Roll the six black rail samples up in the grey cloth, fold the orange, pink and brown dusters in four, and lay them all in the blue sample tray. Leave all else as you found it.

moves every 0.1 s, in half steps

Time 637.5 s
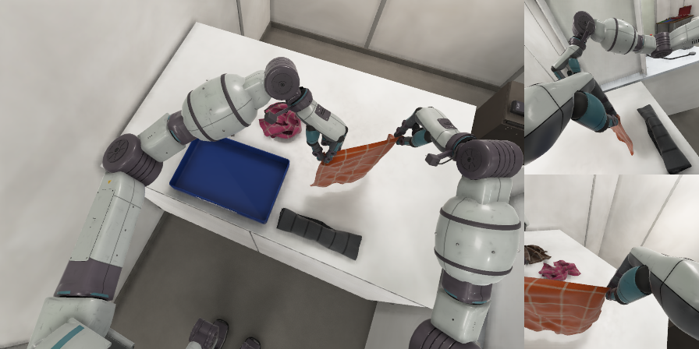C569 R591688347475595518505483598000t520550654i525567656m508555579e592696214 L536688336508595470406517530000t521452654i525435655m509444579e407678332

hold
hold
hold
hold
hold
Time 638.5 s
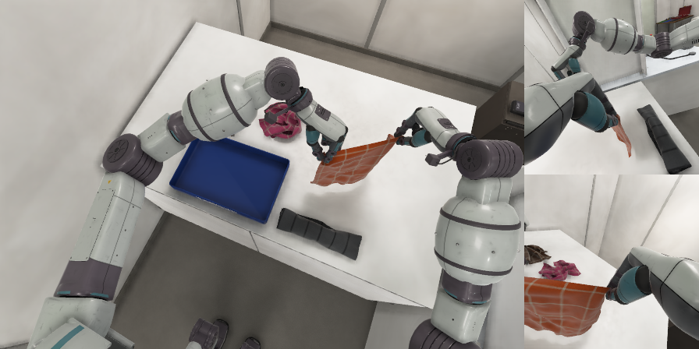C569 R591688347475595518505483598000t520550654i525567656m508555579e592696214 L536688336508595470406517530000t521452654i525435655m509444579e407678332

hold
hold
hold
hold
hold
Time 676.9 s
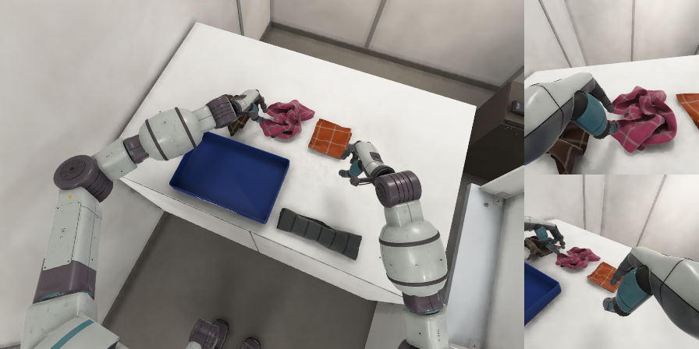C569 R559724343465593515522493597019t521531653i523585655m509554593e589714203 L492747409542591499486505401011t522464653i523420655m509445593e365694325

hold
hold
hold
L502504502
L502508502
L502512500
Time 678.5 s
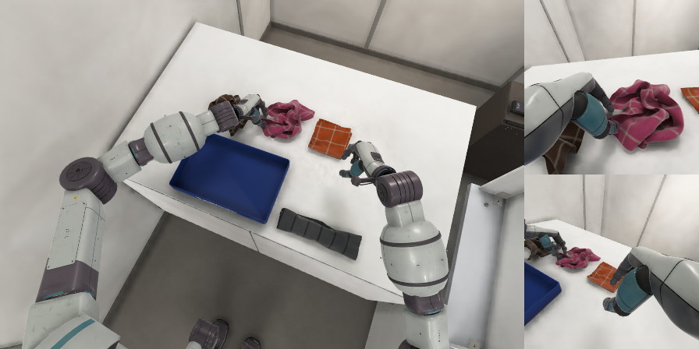C569 R559724343465593514522493597019t521531653i523585655m509554593e589714203 L492754410542591499486505401011t522464653i523420655m509445593e367696324

hold
Lt500496500i500503500
Lt499494500i500505500
hold
Lt500495500i501505500
Lt500495500i500505500
Lt500495500i500505500
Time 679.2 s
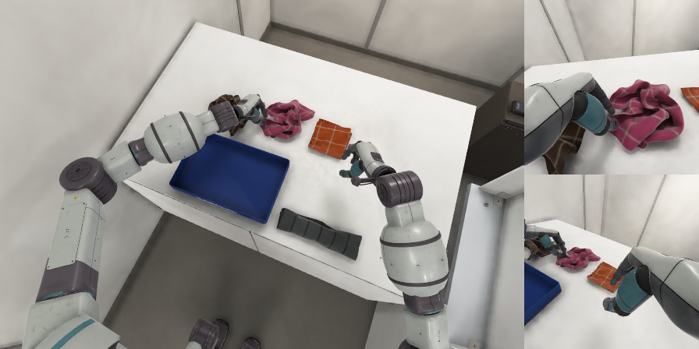C569 R559724343465593514522493597019t521531653i523585655m509554593e589714203 L492754410542591499486505401001t521457653i524426655m509445593e367696324

Lt500495500i500505500
Lt500495500i501505500
Lt500495500i501505500
Lt500495500i501505500
Lt500493499i501506499
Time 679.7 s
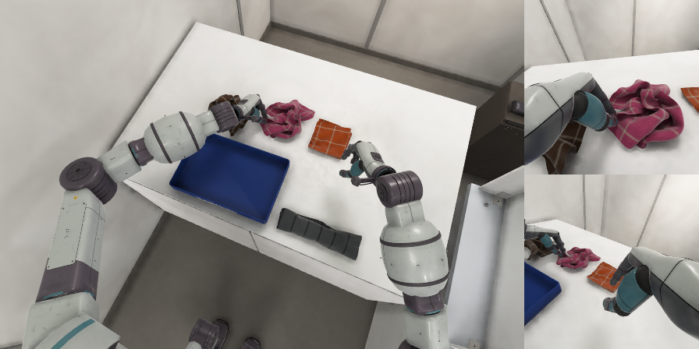C569 R559724343465593514522493597019t521531653i523585655m509554593e589714203 L492754410542591499486505401000t521452654i525431656m509445593e367696324

Li501507498
Lm500500499
Lt501487496i502513496m500501496
Lt502481493i503520493
Lt502480493i503521493m500501496
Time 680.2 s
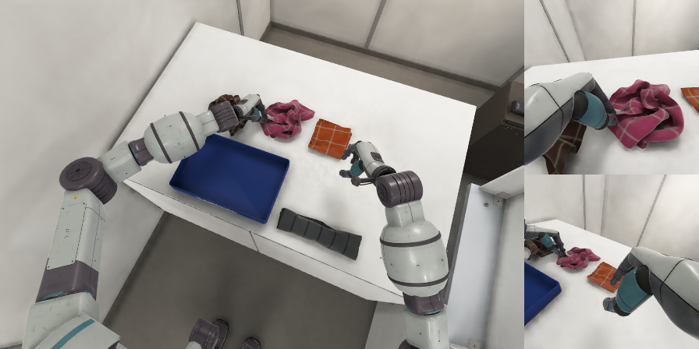C569 R559724343465593514522493597019t521531653i523585655m509554593e589714203 L492754410542591499486505401000t521451654i525432656m509446590e367696324

Lm500500496
Lm500500496
Lt502478492i503520492m500500496
Lm500500496
Lm500500496
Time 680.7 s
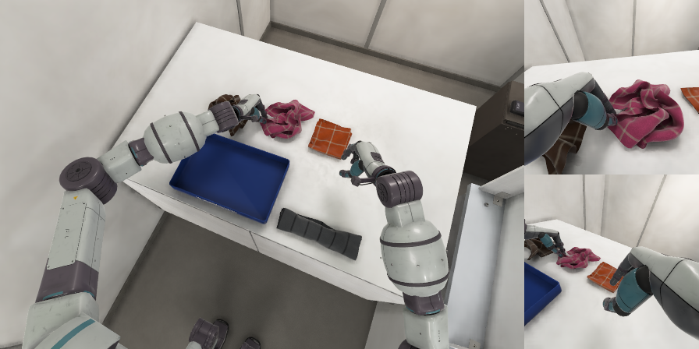C569 R559724343465593514522493597019t521531653i523585655m509554593e589714203 L492754410542591499486505401000t521450654i524433656m509446584e367696324

Li504521492m500500496
Lm500500497
Lm500499497
hold
Lm500498498
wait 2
L500496500502500500500
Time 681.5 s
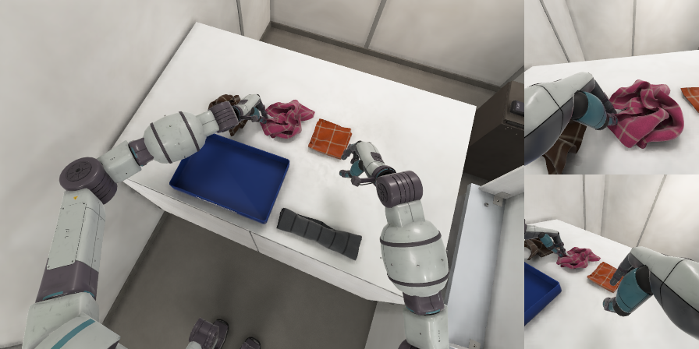C569 R559724343465593514522493597019t521531653i523585655m509554593e589714203 L492754410542591499486505401000t521450654i526432656m509444578e367696324

L500490498502500502500
L500484498503502505500
L502478498503504505500
L503476496503504505500
L503474496503504505500
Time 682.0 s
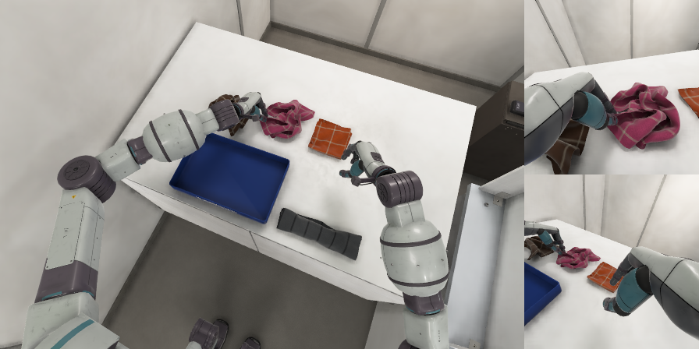C569 R559724343465593514522493597019t521531653i523585655m509554593e589714203 L492750409539592500484507402000t521450654i526432656m509444578e366695325

L501476496503504507500
L500476498503502507500
L500482498503502505500
L500486498501502504500e499486504
Le501486504
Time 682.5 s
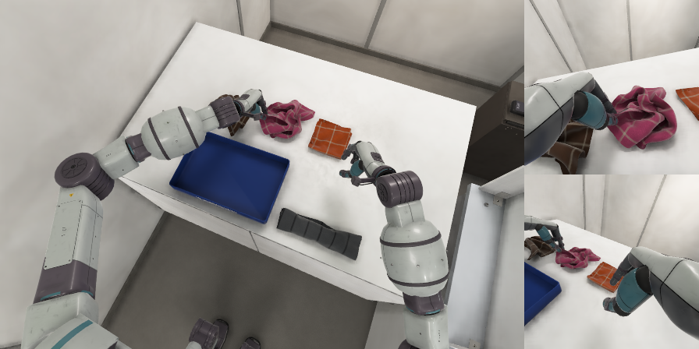C569 R559724343465593514522493597019t521531653i523585655m509554593e589714203 L492745409535594502481509402000t521450654i526432656m509444578e366692326

hold
hold
hold
hold
Rt500502500i500499500 L504488499502502500500
R502498498500500502500t500504500i500496500 L508474499504502503500
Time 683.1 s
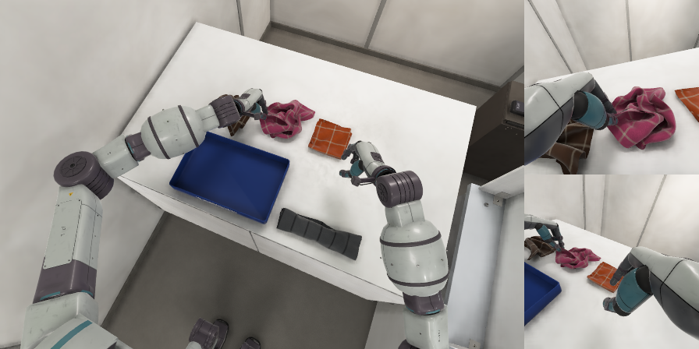C569 R559724343465593514522493597018t521531653i523585655m509554593e589714203 L493744409535594502481509402000t521450654i526432656m509444578e367690326

R507496497502500502500i500497500m500500499 L514458499505504505500
R509496496502500502500t500501500i500500501m499500500 L519450497507506507500
R509496496502500502500i500501500 L521442498508506510500
R507494497501500504500t501505499i501494499m500500499 L521442498506506509500e518468512
R507494497t500501500i500498500m500501500 L521442498506506509500e520464512
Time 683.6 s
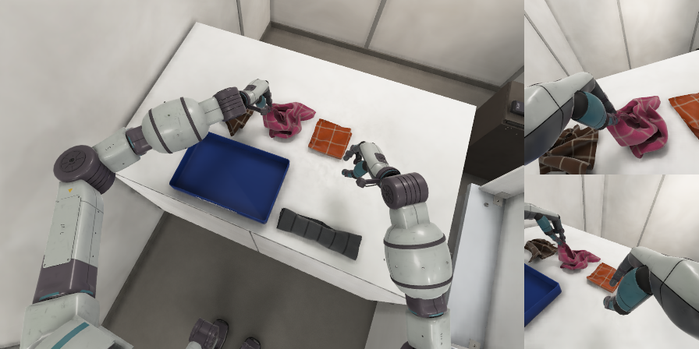C569 R561723342463592515522493597014t521534653i523582655m508554593e590714201 L497732408529595506476513404000t521450654i526432656m509444578e370685328

R507496497499500504500t500502499i500496499 L519444495506506509500
R509494498t500498501i500502501m500500501 L519442495506506509500
R509496496500500502500i500501500 L519444495507504507500
R509494496502500502500 L520440493509504508500
R509496496501500504500 L520438490509504508500e517466507
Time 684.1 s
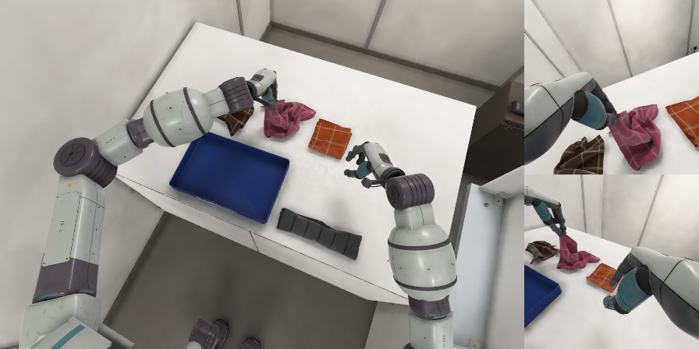C569 R562722341461591515522493597013t522534653i523581655m509554593e590714200 L501717407523597511471517406000t521450654i526432656m509444578e375678330

R511494494499500506500 L519432487508506510500e517462507
R513492494499500506500 L517432485508506510500e517462507
R513494494 L515434484508504510500e513466505
R513494494499500504500 L517432485509504508500e515464505
R513494494499500504500 L517430483509504508500e517464505
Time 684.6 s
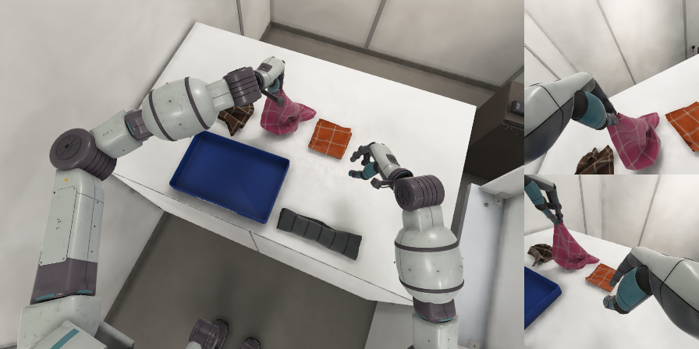C569 R565720340457589515522494597013t522534654i523581655m509554593e591713199 L505700404516597518465522409000t521450654i526432656m509444578e379669332

R513494494499500506500 L517432483509504508500e521462506
R513492494499498506500 L517432483509504508500
R514492492499498506500 L518432481509504508500
R514494492 L519436475509502508500
R514492492499500506500 L522440471509502508500
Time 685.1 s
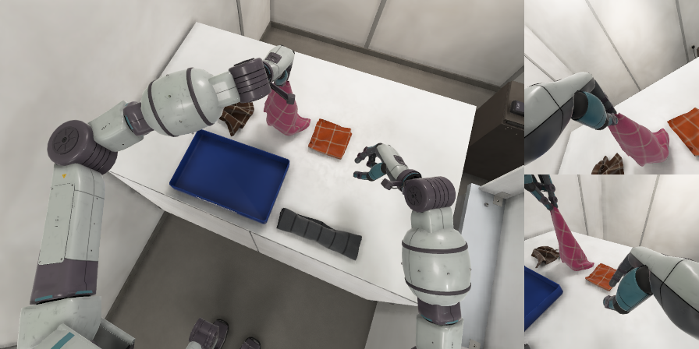C569 R569718338453587514522496598013t522534654i523581655m509554593e592713198 L510681398510596526461528412000t521450654i526432656m509444578e383660333

R513490494499498506500 L520448467507502507500
R513494494499498506500 L518456467505502505500e516472501
R509496498e503494496 L512474478504502503500e508478499
R504498499
hold
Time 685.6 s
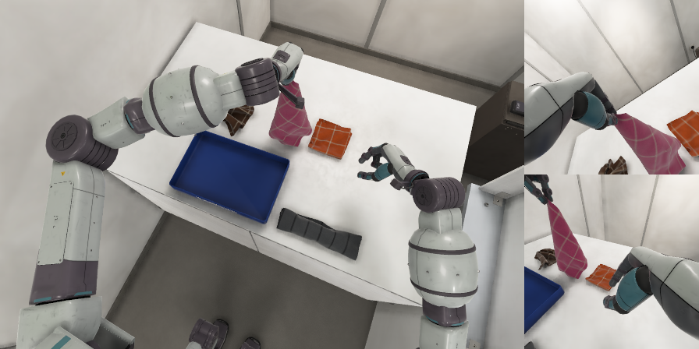C569 R571716337450585513521497598013t522534654i523581655m509554593e593711197 L513674393507595529459530414000t521450654i526432656m509444578e387655333

hold
hold
L502498500
L502496498
L502496498
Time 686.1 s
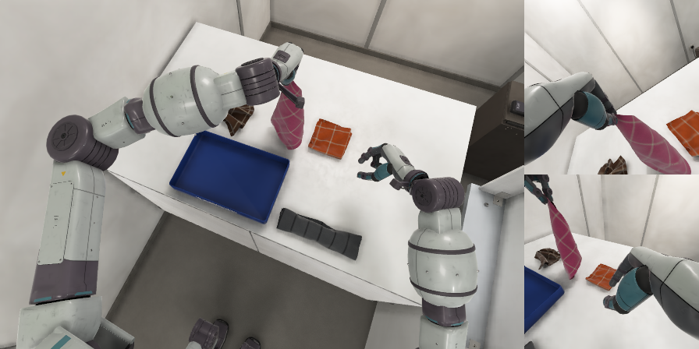C569 R571717337450585513521497598013t522534654i523581655m509554593e593711197 L513674393507595529459529414000t521450654i526432656m509444578e387655333

L502498500
hold
hold
hold
hold
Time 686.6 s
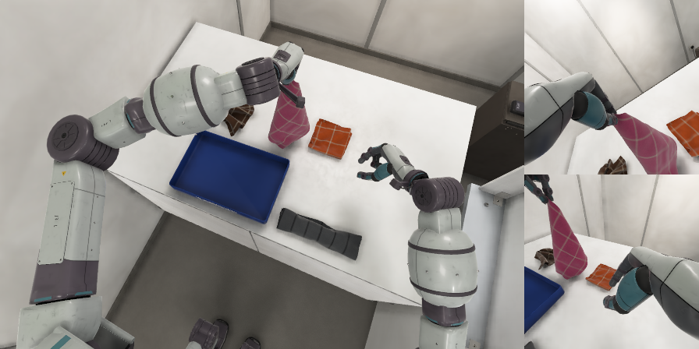C569 R571717337450585513521497598013t522534654i523581655m509554593e593711197 L513674393507595529459529414000t521450654i526432656m509444578e387655333

hold
hold
R507496497500498502500 L509486483502500500500
R511492496499498506500 L518472467506500503500
R516490493501498506500 L524462456508502503500
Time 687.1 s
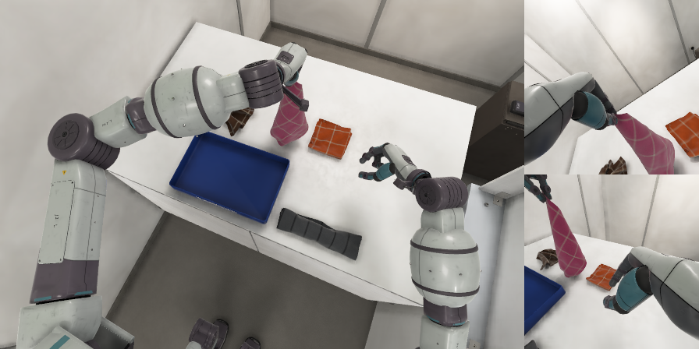C569 R572715337447584512520498598013t522534654i523581655m509554593e593711197 L516670389506595531458531415000t521450654i526432656m509444578e388653333

R516492493501496506500 L522464455505502505500
R516492493499496506500 L522464455505500505500
R513490496499496506500 L526466456506500503500e525474498
R513492496499498506500 L528474456506502503500e525476498
R511492496499498506500e502496500 L530478457503502505500e529478497
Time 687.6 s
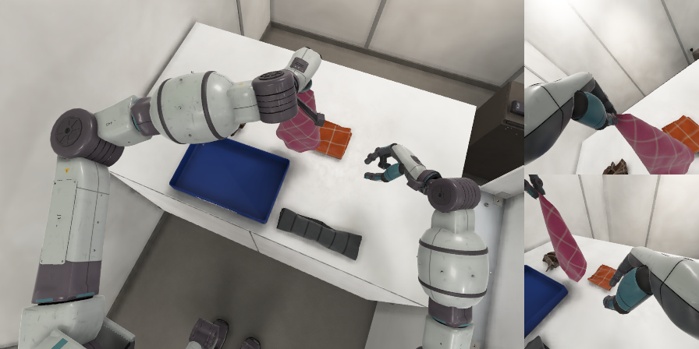C569 R575713335443581511517499598013t522534654i523581655m509554593e593711197 L522662378504593536456534417000t521450654i526432656m509444578e394648333

R511490496499498506500 L534482458503502505500e531484498
R511488496501498506500 L536484460504502503500e535480496
R507498495501498506500 L534500459501504504500
R507494497501498504500 L535498464
R506494499499498504500 L535502464502502502500
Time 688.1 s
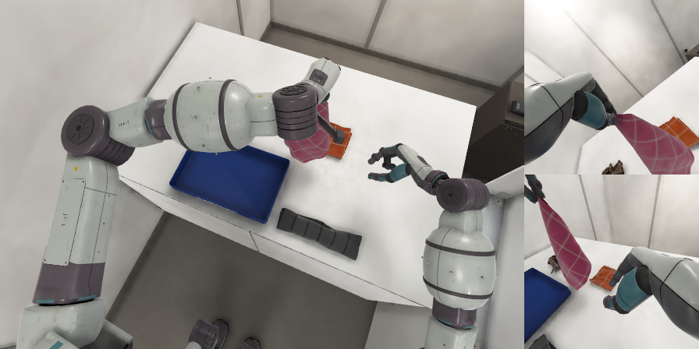C569 R577711334439579510516500599013t522534654i523581655m509554593e593709197 L530660369502593538454534418000t521450654i526432656m509444578e403644332

R508492499499498504500 L538500462502502502500
R508492499501498506500 L538500460501504504500
R507492497 L538500462501504504500e538490495
R507492497501500504500 L538500462502504502500e534486494
R506492499501498504500 L535500464502502502500
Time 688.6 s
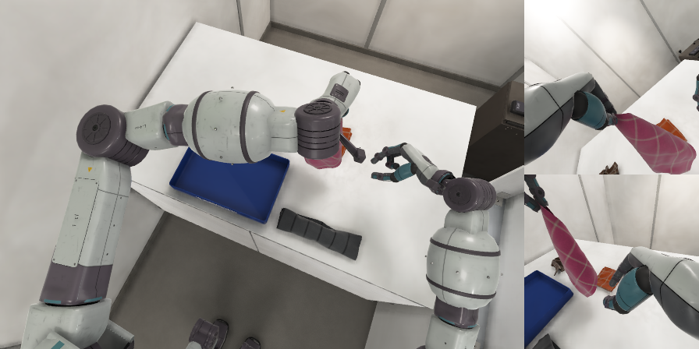C569 R579709333435576509514500599013t522534654i523581655m509554593e593710198 L540660358501592539450534420000t521450654i526432656m509444578e412643331

R506492499501498504500 L530496469502502500500
R504496499 L520500477
R502500500500500502500 L510500490500502500500
L503500496
R498500500
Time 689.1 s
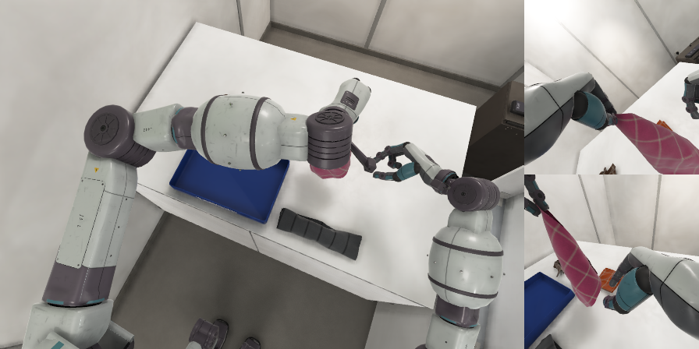C569 R580708333434574509514500599013t522534654i523581655m509554593e593710198 L544660354501592540449534421000t521450654i526432656m509444578e417642330

hold
hold
hold
hold
hold
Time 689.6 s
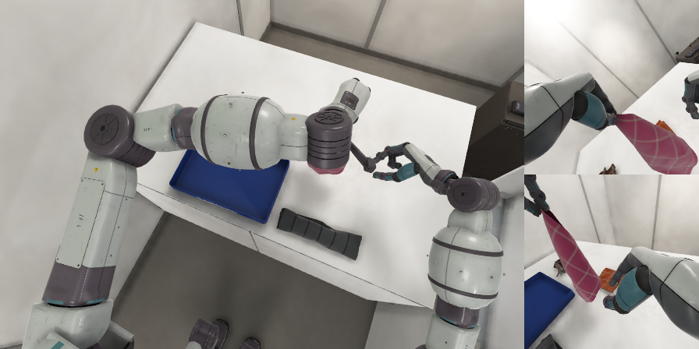C569 R580708333434574509514500599013t522534654i523581655m509554593e593710198 L544660354501592539449534421000t521450654i526432656m509444578e417642330

hold
L498502500
hold
hold
hold
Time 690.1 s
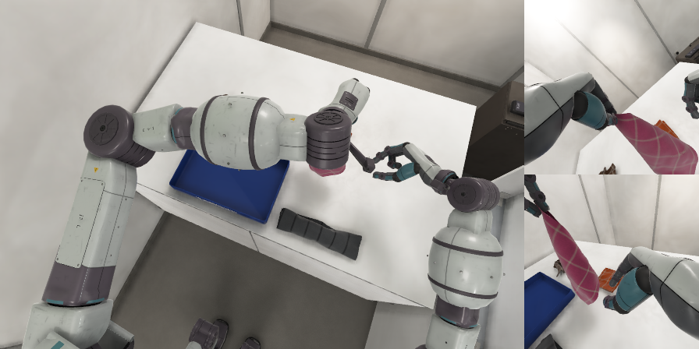C569 R579708333434574509514500599013t522534654i523581655m509554593e593710198 L543660354501592539449534421000t521450654i526432656m509444578e417642330

hold
hold
hold
hold
hold
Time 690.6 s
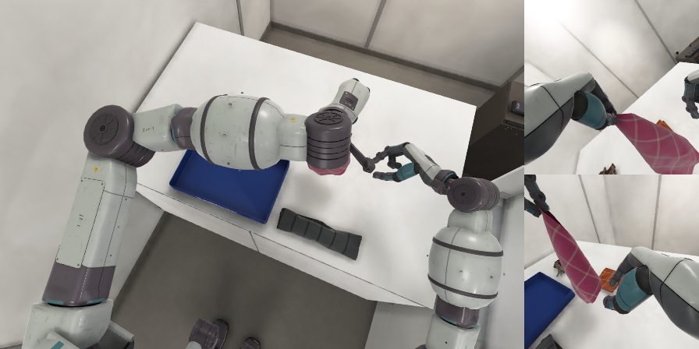C569 R579708333434574509514500599013t522534654i523581655m509554593e593710198 L543660354501592539449534421000t521450654i526432656m509444578e417642330

hold
hold
hold
hold
hold
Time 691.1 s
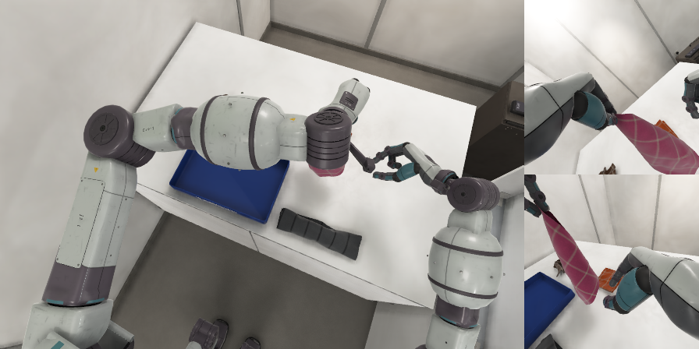C569 R579708333434574509514500599013t522534654i523581655m509554593e593710198 L543660354501592539449534421000t521450654i526432656m509444578e417642330

hold
hold
hold
hold
hold
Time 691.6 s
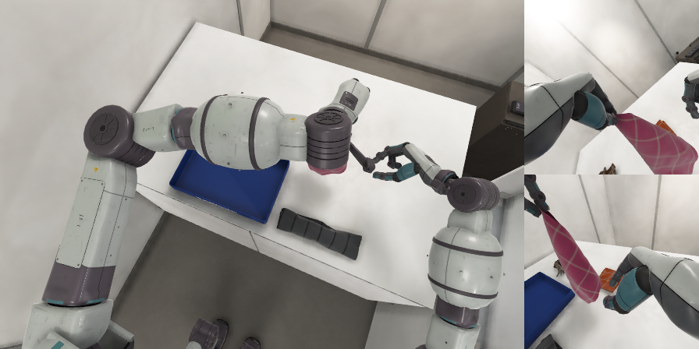C569 R579708333434574509514500599013t522534654i523581655m509554593e593710198 L543660354501592539449534421000t521450654i526432656m509444578e417642330

hold
hold
hold
hold
hold
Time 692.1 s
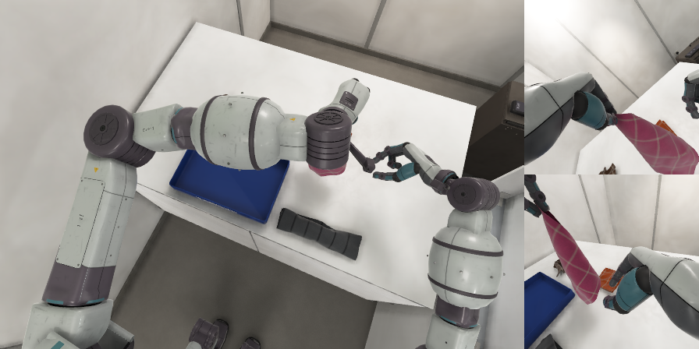C569 R579708333434574509514500599013t522534654i523581655m509554593e593710198 L543660354501592539449534421000t521450654i526432656m509444578e417642330

hold
hold
hold
hold
hold
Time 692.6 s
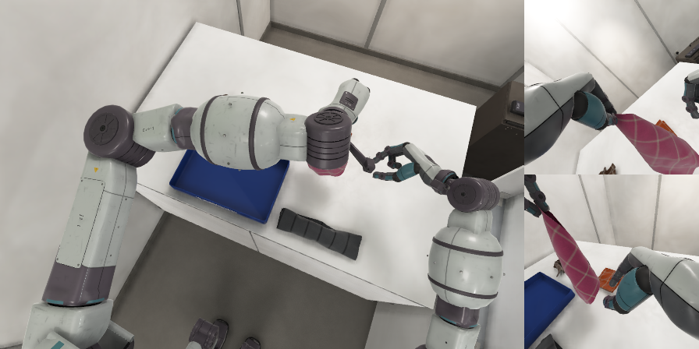C569 R579708333434574509514500599013t522534654i523581655m509554593e593710198 L543660354501592539449534421000t521450654i526432656m509444578e417642330

hold
hold
hold
hold
hold
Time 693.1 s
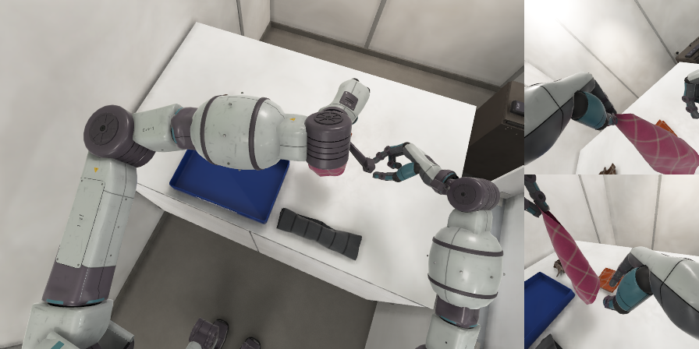C569 R579708333434574509514500599013t522534654i523581655m509554593e593710198 L543660354501592539449534421000t521450654i526432656m509444578e417642330

hold
hold
hold
hold
hold
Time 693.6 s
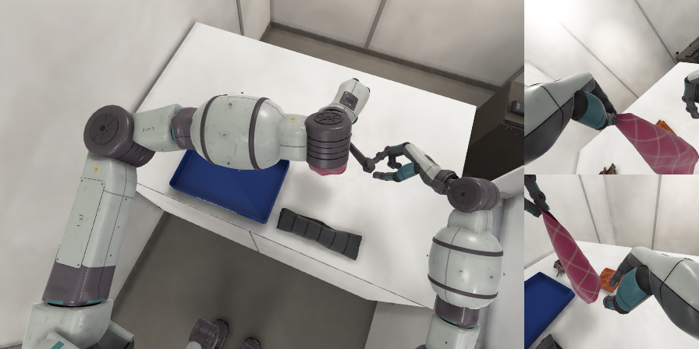C569 R579708333434574509514500599013t522534654i523581655m509554593e593710198 L543660354501592539449534421000t521450654i526432656m509444578e417642330

hold
hold
hold
hold
hold
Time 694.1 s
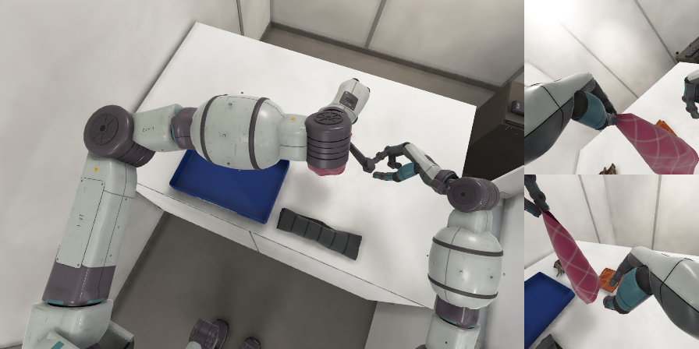C569 R579708333434574509514500599013t522534654i523581655m509554593e593710198 L543660354501592539449534421000t521450654i526432656m509444578e417642330

hold
hold
hold
hold
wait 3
R500500502 L498500500500504500500
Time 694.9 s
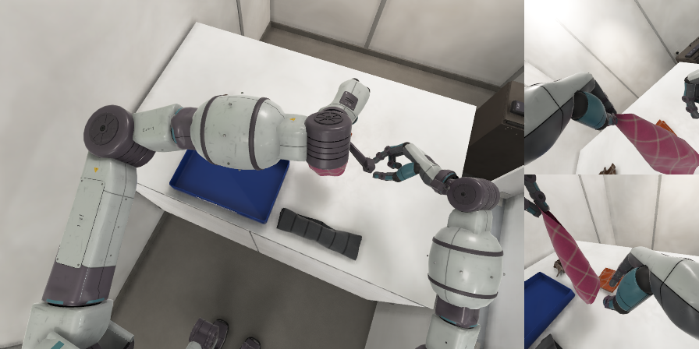C569 R579708333434574509514500599013t522534654i523581655m509554593e593710198 L543660354501592539449534421000t521450654i526432656m509444578e417642330

L498500500500510500500
R497500504500502500500 L496500499498516500500
L496500497498520500500
R497500504500502500500 L496500497498522498500
R497500504500502500500 L496500497498522498500e464508506
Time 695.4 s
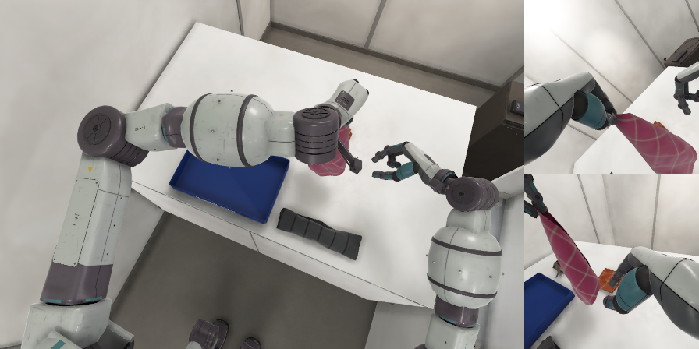C569 R579708334434574510515500599013t522534654i523581655m509554593e593710198 L543660354506592538439534429000t521450654i526432656m509444578e411644331

R497500504500504500500 L496500497498524498500
R497500504 L494498499498524500500
R499500504500502500500 L496500497496524499500
R497500504500502500500 L496498497496522497500
R497500504 L496500497496522497500
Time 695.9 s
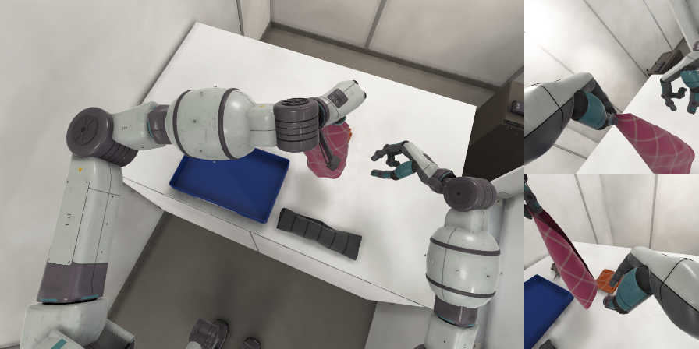C569 R579708335434574511517500599013t522534654i523581655m509554593e593710199 L542660353515593535426534442000t521450654i526432656m509444578e403647332

R497500504500502500500 L496500499498524498500
R497500504500504500500 L496500499498524498500
R497500504 L496500497498524498500e473506501
R498500502500502500500 L496500497496522499500
R499500504500502500500 L496500499496522499500
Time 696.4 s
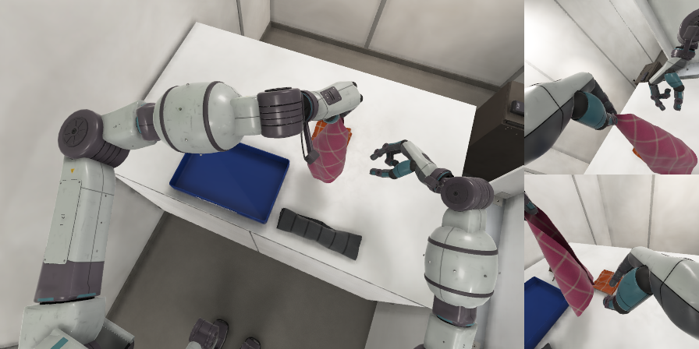C569 R578708336434574513519500598013t522534654i523581655m509554593e593710198 L542660352522593530416534457000t521450654i526433656m509444578e397649333

R497500504 L498502500498524498500
R497500504500502500500 L498502500498524498500
R497500504500502500500 L496500499496522497500
R499500504500504500500 L496498497496522497500
L498500498498518500500
